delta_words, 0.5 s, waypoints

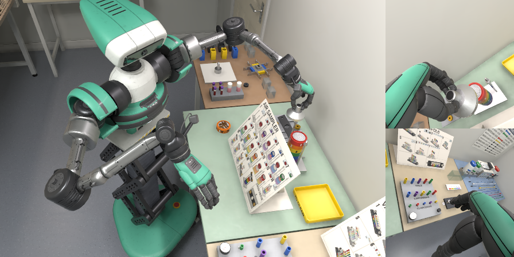R 30 780 502, 0 100 0, 80 0 -60, 96, tips 15 -12 123, 21 106 124, 4 106 125, -13 107 122, -28 104 102. L 442 839 934, -2 100 1, -99 -2 -12, 17, tips 16 -28 124, 23 -61 125, 6 -59 126, -11 -43 55, -22 -42 50. Base. Camera 1188, 1 72 69, 100 -2 0

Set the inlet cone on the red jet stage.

R right 0 L right 51 down 89 away 3 tipnear 1 cw 3 tipright 1 close 15t500488497i499506498m500508496r500500500l500500500 B500500500
